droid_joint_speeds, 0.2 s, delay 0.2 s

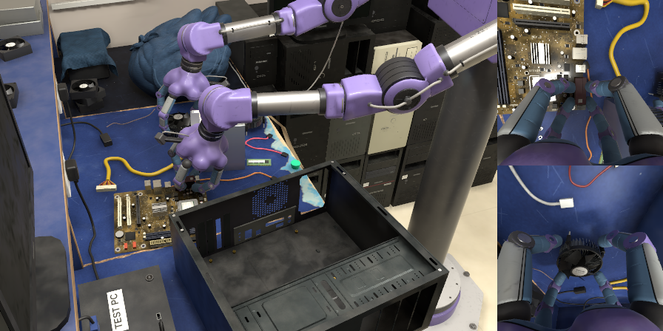R joints 55 -6 30 20 -83 -17, 821 -175 803, 26 2 -97, 67 72 19, 96, tips 0 -58 179, 58 0 178, 0 58 178, -57 0 178. L joints 48 -9 40 161 81 -60, 817 96 806, 32 -20 -92, 68 -62 37, 32, tips 0 26 178, 23 0 178, 1 -26 178, -23 1 178. Camera 845 1130 1681, -14 -76 -63, -98 17 0

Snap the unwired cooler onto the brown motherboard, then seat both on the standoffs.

[0.00, 0.00, 0.00, 0.00, 0.00, 0.00, 0.57, 0.000, 0.015, 0.000, -0.013, 0.000, -0.001, 0.000, -0.013, -0.001, 0.005, 0.000, -0.001, -0.05, -0.02, 0.07, -0.01, 0.11, -0.32, 0.91, 0.000, 0.000, 0.000, 0.000, 0.000, 0.000, 0.000, 0.000, 0.000, 0.000, 0.000, 0.000]
